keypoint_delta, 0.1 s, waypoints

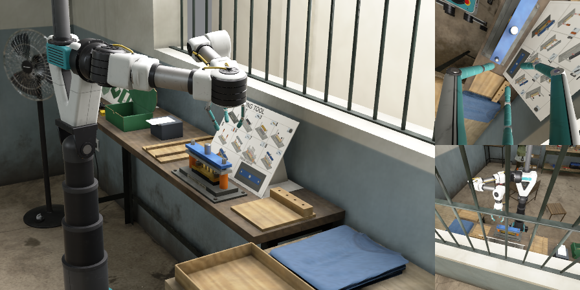R 44 654 2040, 13 99 8, 83 -15 54, 69, tips 0 -41 199, 36 20 199, -35 21 199. Base. Camera 916, 0 34 94, 100 -1 0

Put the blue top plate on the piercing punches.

done
